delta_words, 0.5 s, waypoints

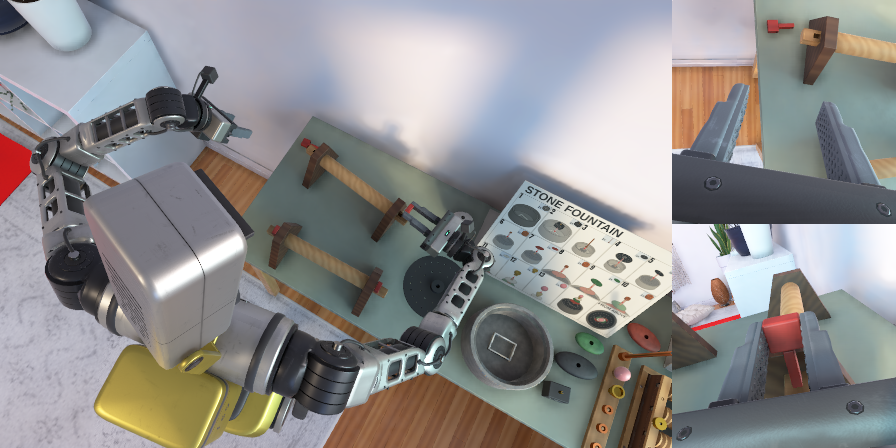R 223 992 404, -77 0 64, 64 0 77, 25. L -202 822 541, 44 82 36, 71 -7 -70, 52. Base. Camera 1141, 3 94 35, 100 -3 0

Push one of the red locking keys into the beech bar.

R left 10 away 8 close 25 L right 0 tipaway 0 B500500500
